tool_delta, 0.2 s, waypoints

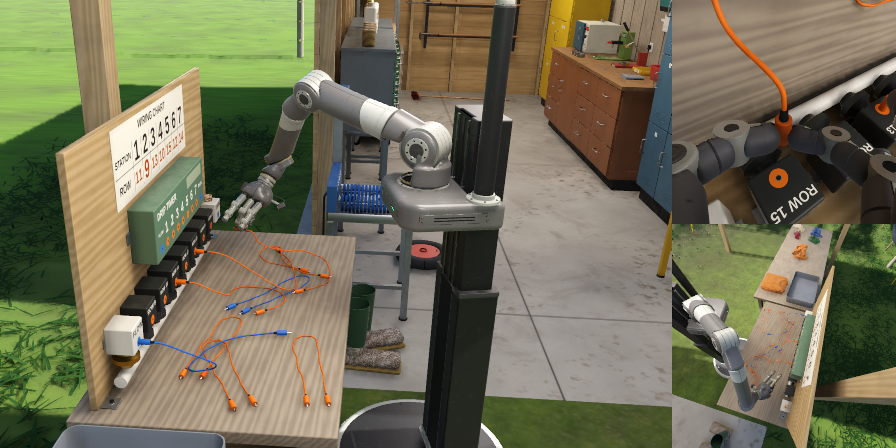R -308 883 2103, -46 74 -50, -5 -58 -81, 5, tips 0 -16 159, 30 94 176, 0 13 162, -30 95 177. Base. Camera 1005, 1 38 93, 100 -3 0

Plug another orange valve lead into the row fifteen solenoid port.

R487500506501499500495t500522484i500499500m500465472r500499500 B500500500
